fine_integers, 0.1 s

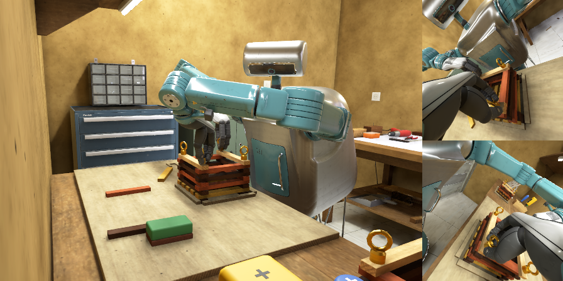R 374 6 143, -2 3 -100, 15 99 3, 14, tips 14 33 123, 22 63 125, 4 61 125. L 511 150 140, -6 -7 -100, 80 59 -9, 13, tips 16 -33 123, 21 -61 125, 4 -63 125. Base. Camera 877 891 338, -46 -87 -18, -89 46 1
37410,605,14305,-2413,-31093,-433,1379,1415,3339,12347,2180,6296,12509,362,6140,12518,51086,14967,14040,-13992,-27899,1432,1329,1560,-3338,12326,2101,-6077,12451,396,-6258,12514,0,0,0

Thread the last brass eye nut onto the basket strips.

37568,516,14302,3551,-30926,-368,2585,1411,2580,12408,2129,6991,12511,412,7040,12519,51023,15120,14151,-8410,-30242,1471,2528,1560,-2589,12378,2101,-6837,12511,396,-6976,12466,-3,-10,-3
